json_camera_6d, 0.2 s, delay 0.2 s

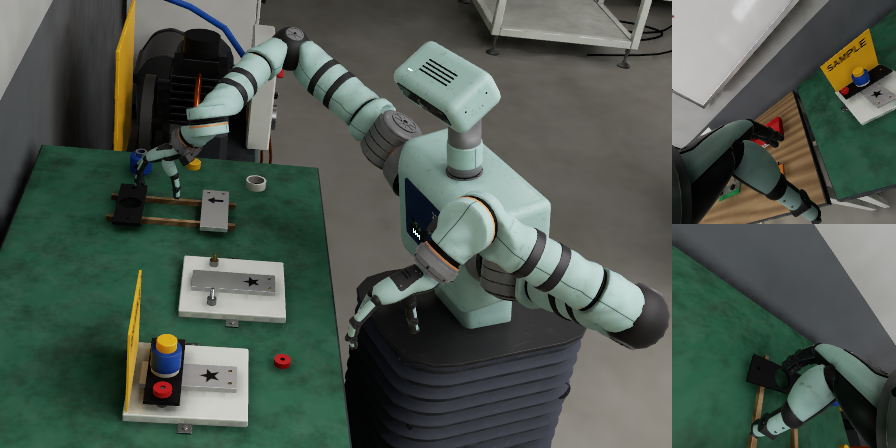R -364 -73 2066, -12 85 51, -92 -29 27, 74, tips 13 -4 104, 18 83 105, 3 83 105. L 67 152 1414, -13 85 50, 91 -10 41, 81, tips 13 10 103, 18 -89 104, 3 -90 105. Base. Camera 1121, 13 -86 -50
{"right": {"position": [-0.364, -0.073, 2.066], "rotation": [-0.375, 0.433, -0.820, -0.919, -0.288, 0.268], "gripper": 0.074, "thumb": [0.013, -0.004, 0.104], "index": [0.018, 0.083, 0.105], "middle": [0.003, 0.083, 0.105]}, "left": {"position": [0.067, 0.152, 1.414], "rotation": [-0.404, -0.509, 0.760, 0.905, -0.101, 0.413], "gripper": 0.081, "thumb": [0.013, 0.010, 0.103], "index": [0.018, -0.089, 0.104], "middle": [0.003, -0.090, 0.105]}, "base": [0.000, 0.000, 0.000]}

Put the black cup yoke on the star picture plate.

{"right": {"position": [-0.424, -0.093, 2.127], "rotation": [-0.031, 0.504, -0.863, -0.992, -0.124, -0.037], "gripper": 0.074, "thumb": [0.013, -0.004, 0.104], "index": [0.018, 0.083, 0.105], "middle": [0.003, 0.083, 0.105]}, "left": {"position": [0.067, 0.152, 1.414], "rotation": [-0.404, -0.508, 0.761, 0.905, -0.101, 0.413], "gripper": 0.081, "thumb": [0.013, 0.010, 0.103], "index": [0.018, -0.089, 0.104], "middle": [0.003, -0.090, 0.105]}, "base": [0.000, 0.000, 0.000]}
